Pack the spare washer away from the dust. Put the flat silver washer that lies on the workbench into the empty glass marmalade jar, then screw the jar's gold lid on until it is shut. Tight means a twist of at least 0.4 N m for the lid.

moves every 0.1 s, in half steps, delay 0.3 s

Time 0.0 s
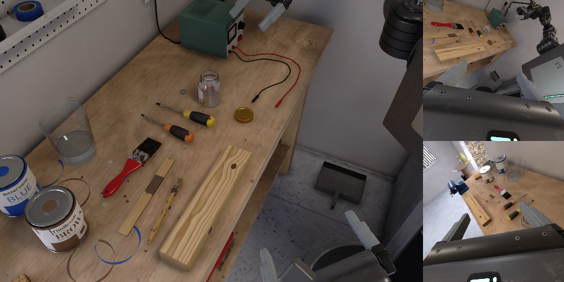C548 R517617457432549445445515582110e625596512 L528609307496544590589461523110e586601218

hold
R493506504500502494500
R479518510501506489500
R459534519503512479500
R441548529504516471500
R430558535505520465500
R427562538503524463496
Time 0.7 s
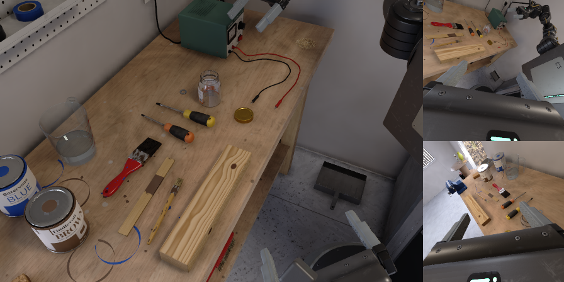C548 R515619458433552447447518583110e622595512 L528609307496544590589461523110e586601218

R427560538506526464500
R427558538507526465489
R430558538509526467500
R430560538509528467489
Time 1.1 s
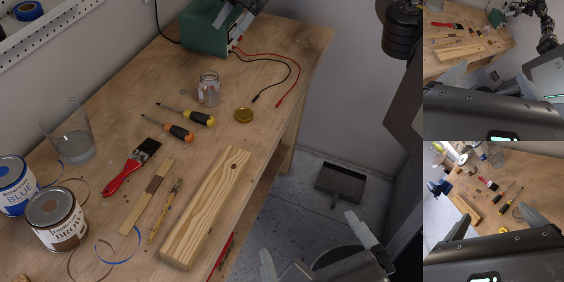C548 R502630464441568456464526590106e605590514 L528609308496544590589461523110e586601218

R431562537509530467500
R435564534510530468489
R443560532511528473500
R457552523510524478500
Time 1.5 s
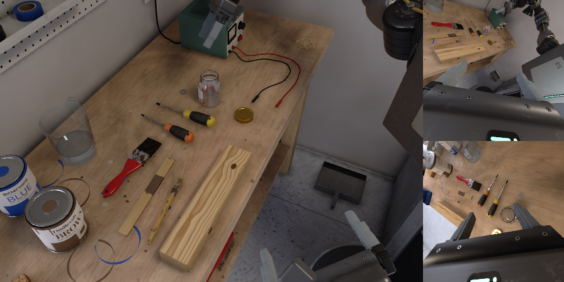C548 R488641472451582469486527595084e583592513 L528609307496544590589461523110e586601218

R464546520509520482500e434522471 Le502500499
R469546519509520482489e442504471 Le502500499
R464556522512524480500e435496466
R461574525515530477489e426498455 Le501500502
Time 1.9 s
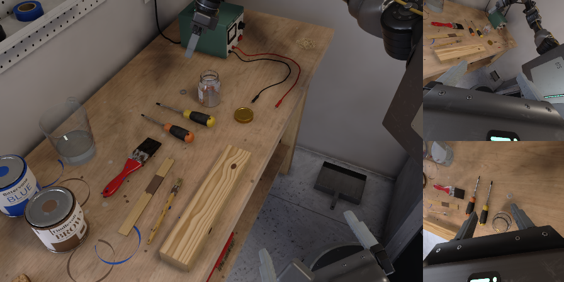C548 R478654477464592483509522597073e559603506 L528609308496544590589461523110e586601218

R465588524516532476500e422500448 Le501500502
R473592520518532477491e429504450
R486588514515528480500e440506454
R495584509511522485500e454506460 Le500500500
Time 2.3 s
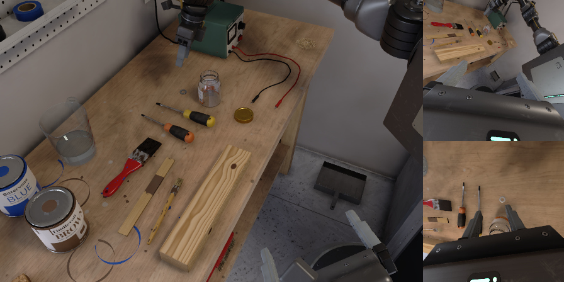C548 R471665481473596494526513596051e549602500 L528609307496544590589461523110e586601218

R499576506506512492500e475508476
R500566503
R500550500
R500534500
